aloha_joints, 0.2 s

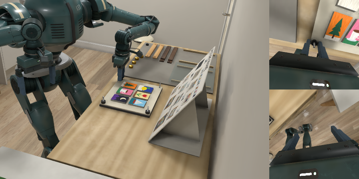R joints 87 76 -69 130 -80 104 -126, 327 -302 975, 0 -1 -100, 0 -100 1, 110. L joints 66 52 -80 135 74 -94 105, 303 170 832, 0 1 -100, 41 -91 -1, 27. Torso joints 330. Base. Camera 1136 -782 1504, -53 68 -51, 76 64 7
[1.151, 0.911, -1.392, 2.362, 1.283, -1.646, 1.837, 0.24, 1.515, 1.330, -1.210, 2.262, -1.389, 1.821, -2.191, 1.00, 0.330, 0.000, 0.000, 0.000]

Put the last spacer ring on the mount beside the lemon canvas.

[1.237, 0.945, -1.342, 2.389, 1.404, -1.686, 1.832, 0.24, 1.516, 1.330, -1.210, 2.262, -1.388, 1.822, -2.190, 1.00, 0.330, 0.000, 0.000, 0.000]
